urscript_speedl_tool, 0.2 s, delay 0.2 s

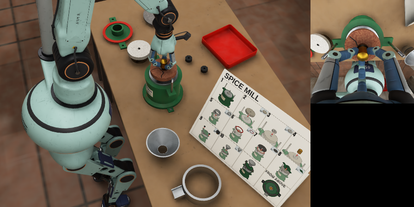R 33 1088 962, 0 100 0, -22 0 -97, 20, tips 0 -19 146, 17 11 147, -15 7 146. Base. Camera 1275, 0 82 58, 100 0 0

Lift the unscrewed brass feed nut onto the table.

speedl(in_tool([-0.001, 0.004, 0.000, -0.01, 0.00, -2.03]), a=5)
rq_move(246)
set_thumb([0.000, 0.005, -0.003])
set_index([-0.008, -0.007, -0.008])
set_middle([0.008, -0.002, -0.008])
set_base([0.000, 0.000, 0.00])
